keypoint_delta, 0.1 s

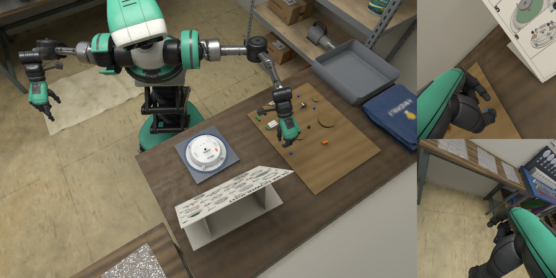R -690 857 651, 0 100 0, 2 0 -100, 55, tips 15 -1 125, 15 94 125, 6 43 74, -10 40 66, -22 39 60. L 290 959 532, 0 100 0, -41 0 91, 7, tips 15 -31 123, 15 -63 124, 6 -43 73, -10 -40 65, -21 -39 59. Base. Camera 1870, -3 87 50, 100 3 0

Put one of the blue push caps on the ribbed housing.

R500500500500500495500500504t500500500i500500501m500500500r500500500l500500500 L545520496500499502502499494t500501500i500500500m500500501r500500500l500500501 B500500500
